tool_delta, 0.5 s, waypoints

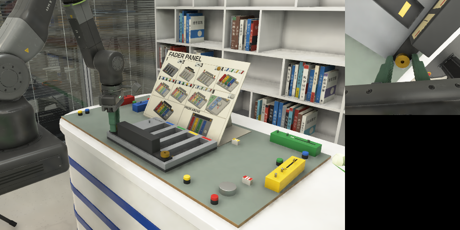R -204 403 998, 0 100 0, -10 0 -99, 34. Base. Camera 465, 0 34 94, 100 1 0

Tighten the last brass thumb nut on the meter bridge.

R500500500500500370500 B500500500
